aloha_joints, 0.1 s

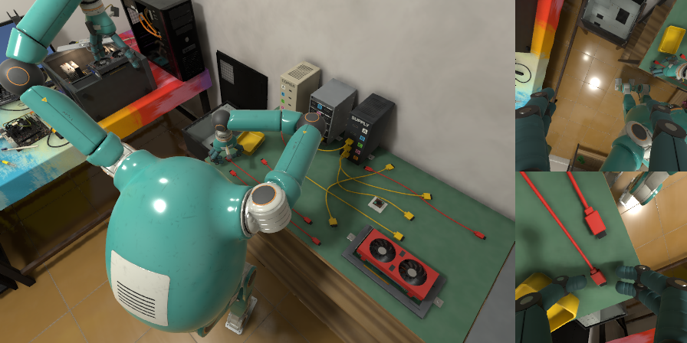R joints 116 33 -77 115 83 -84 -25, 374 67 817, 9 9 -99, -68 73 1, 36, tips 0 -27 130, 12 26 130, -12 26 131. L joints 47 146 5 83 -35 115 -77, 329 389 1221, 0 0 -100, 0 -100 0, 126, tips 0 75 145, 12 -74 147, -12 -74 147. Torso joints 362. Base. Camera -271 -395 1722, 55 28 -79, 41 -91 -4
[0.826, 2.553, 0.080, 1.455, -0.618, 2.009, -1.342, 1.00, 0.000, 0.075, 0.145, 0.012, -0.074, 0.147, -0.012, -0.074, 0.147, 2.022, 0.569, -1.346, 2.010, 1.447, -1.465, -0.428, 0.28, 0.000, -0.027, 0.130, 0.012, 0.026, 0.130, -0.012, 0.026, 0.131, 0.362, 0.000, 0.000, 0.000]

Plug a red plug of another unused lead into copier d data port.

[0.826, 2.553, 0.080, 1.455, -0.618, 2.009, -1.343, 1.00, 0.000, 0.075, 0.145, 0.012, -0.074, 0.147, -0.012, -0.074, 0.147, 2.008, 0.561, -1.359, 2.008, 1.421, -1.466, -0.346, 0.28, 0.000, -0.027, 0.130, 0.012, 0.026, 0.130, -0.012, 0.026, 0.131, 0.362, 0.000, 0.000, 0.000]
